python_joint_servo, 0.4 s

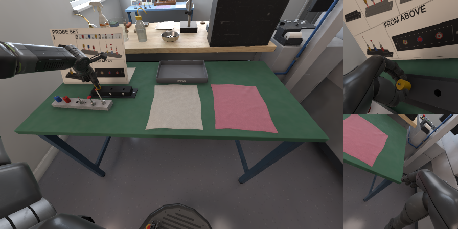R joints 108 97 -74 126 -93 81 -150, 375 -403 1014, 0 0 -100, 100 0 0, 96, tips 15 -12 123, 21 106 124, 4 106 125, -13 107 122, -28 104 102. L joints -46 127 19 69 89 -43 69, 570 603 879, 1 0 -100, -62 -78 -1, 17, tips 15 -30 124, 24 -62 125, 6 -62 125, -10 -43 56, -22 -41 51. Torso joints 211. Base. Camera 133 25 1294, 62 22 -75, 29 -96 -4
right.servo_j([1.891, 1.689, -1.287, 2.200, -1.624, 1.407, -2.618])
right.gripper.move(0.096)
right.move_thumb(0.015, -0.012, 0.123)
right.move_index(0.021, 0.106, 0.124)
right.move_middle(0.004, 0.106, 0.125)
right.move_ring(-0.013, 0.107, 0.122)
right.move_little(-0.028, 0.104, 0.102)
left.servo_j([-0.799, 2.210, 0.336, 1.207, 1.546, -0.757, 1.203])
left.gripper.move(0.017)
left.move_thumb(0.015, -0.030, 0.124)
left.move_index(0.024, -0.062, 0.125)
left.move_middle(0.006, -0.062, 0.125)
left.move_ring(-0.010, -0.043, 0.056)
left.move_little(-0.022, -0.041, 0.051)
torso.move(0.211)
base.move(0.000, 0.000, 0.000)

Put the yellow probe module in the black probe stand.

right.servo_j([1.891, 1.688, -1.286, 2.200, -1.625, 1.408, -2.617])
left.servo_j([-0.822, 2.212, 0.338, 1.201, 1.542, -0.741, 1.214])
left.gripper.move(0.002)
left.move_thumb(0.016, -0.041, 0.121)
left.move_index(0.024, -0.058, 0.124)
left.move_middle(0.006, -0.058, 0.123)
left.move_little(-0.021, -0.041, 0.051)
